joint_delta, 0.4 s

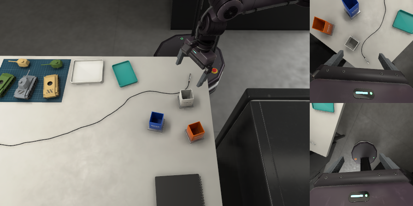R joints 157 0 -129 112 -28 49 -153, 375 29 261, 0 0 -100, 0 -100 0, 110. L joints 50 87 -47 108 -79 -6 110, 454 438 129, 27 -1 -96, 1 -100 1, 110. Torso joints 697. Camera 859 803 845, -28 -40 -87, -82 57 0

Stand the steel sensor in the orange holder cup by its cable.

L609492387501505493499500
